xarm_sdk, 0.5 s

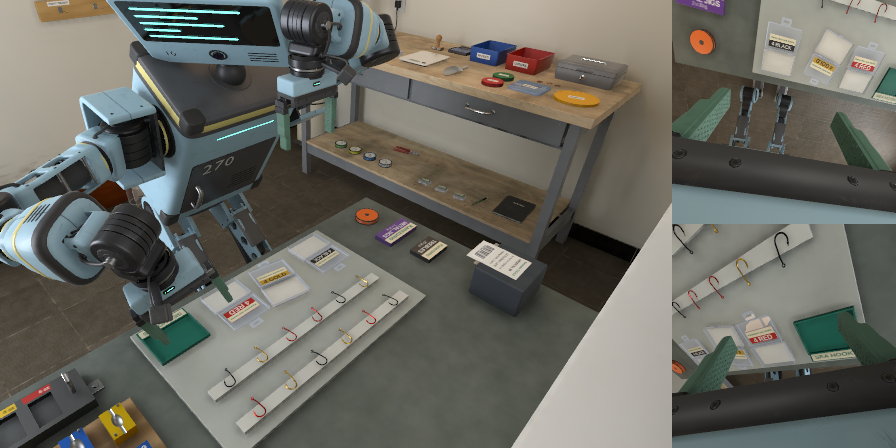R 515 -373 121, 2 33 -95, -22 -92 -32, 110. L 431 -29 317, 0 0 -100, 0 -100 0, 110. Base. Camera 1045 -602 687, -56 60 -57, 72 69 2
right.set_servo_cartesian([514.6, -373.2, 120.8, -161.3, 3.2, -12.1])
right.set_gripper_position(850)
left.set_servo_cartesian([431.4, -28.7, 317.5, 180.0, 0.0, 0.0])
left.set_gripper_position(850)
base.move(0.0, 0.0, 0.0)

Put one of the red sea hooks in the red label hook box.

right.set_servo_cartesian([539.8, -330.6, 138.8, -169.6, 1.6, -4.3])
left.set_servo_cartesian([431.4, -28.6, 317.4, 180.0, 0.0, 0.0])
base.move(-0.1, 0.0, 0.0)
